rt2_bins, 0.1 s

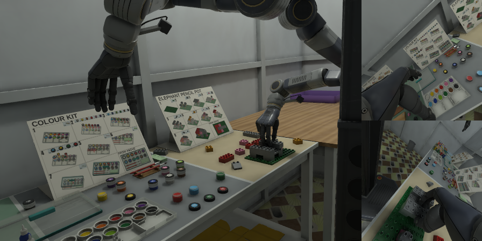R 197 -277 62, 0 0 -100, 28 96 0, 26, tips 15 25 124, 25 66 125, 7 67 125, -10 43 56, -22 42 51. L 362 400 331, 0 0 -100, -96 30 0, 96, tips 15 12 123, 21 -106 124, 4 -106 125, -13 -107 122, -28 -104 102. Base. Camera -95 856 422, 53 -82 -21, -85 -52 -9

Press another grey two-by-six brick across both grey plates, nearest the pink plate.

0 128 128 128 128 128 128 226 128 128 128 128 128 128 128 128 128 128 128 128 128 128 128 128 128 128 128 128 128 0 128 128 128 128 128 128 128 128 128 128 128 128 128 128 128 128 128 128
